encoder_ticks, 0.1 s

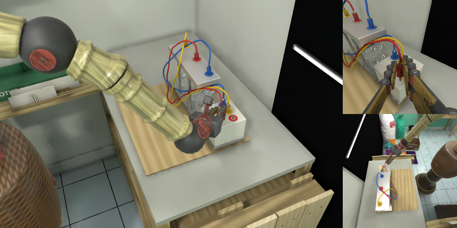R joints 26 25 76 44 100 52 37, 768 -119 1031, 76 49 -42, 55 -84 2, 14. Torso joints 411. Camera 240 -734 1773, 36 64 -68, 85 -53 -6
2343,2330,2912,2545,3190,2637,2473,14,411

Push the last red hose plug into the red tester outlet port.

2355,2466,2905,2423,3322,2760,2388,0,411
